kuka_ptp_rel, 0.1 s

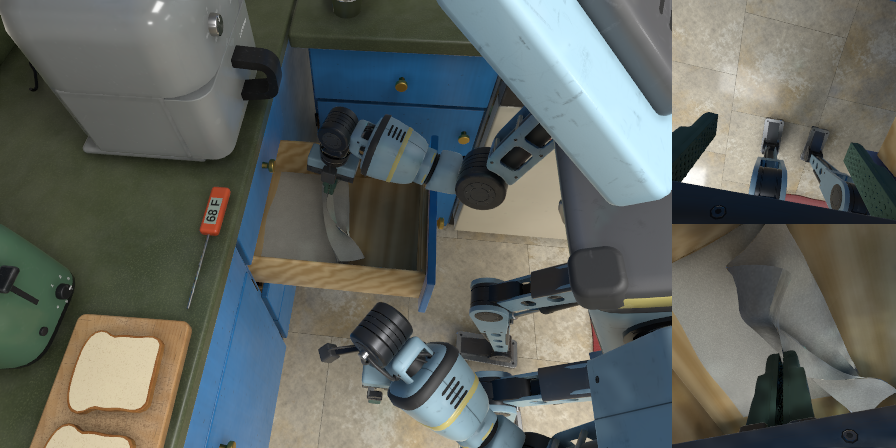R joints 44 -7 16 87 -6 -93 84, 513 -291 627, 14 5 -99, -98 16 -13, 2. L joints 33 9 -29 116 12 -115 34, 364 134 685, 0 0 -100, 0 -100 0, 110. Torso joints 387. Camera 376 335 1569, 10 -49 -87, -99 -12 -5

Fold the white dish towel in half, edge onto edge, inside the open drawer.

R: PTP_REL {A1 -0.10, A2 -0.24, A3 -0.10, A4 -1.25, A5 -0.07, A6 5.07, A7 0.52}
R: GRIP(0.0)
